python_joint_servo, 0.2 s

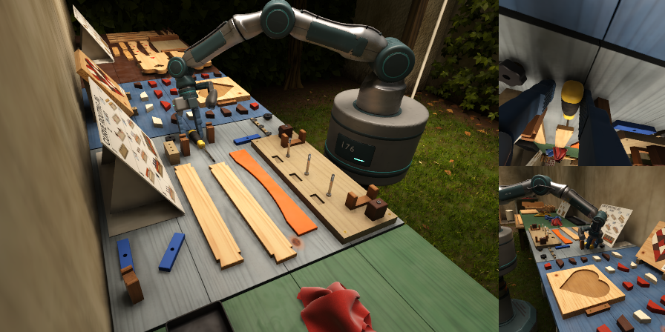R joints 52 68 56 24 75 -130, 512 -459 18, 14 47 -87, -93 37 5, 44. Torso joints 173. Base. Camera 1156 344 597, -62 -53 -58, -66 75 3
arm.servo_j([0.911, 1.190, 0.972, 0.426, 1.311, -2.270])
arm.gripper.move(0.044)
torso.move(0.173)
base.move(0.000, 0.000, 0.000)

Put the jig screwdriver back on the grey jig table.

arm.servo_j([0.910, 1.141, 1.011, 0.420, 1.310, -2.266])
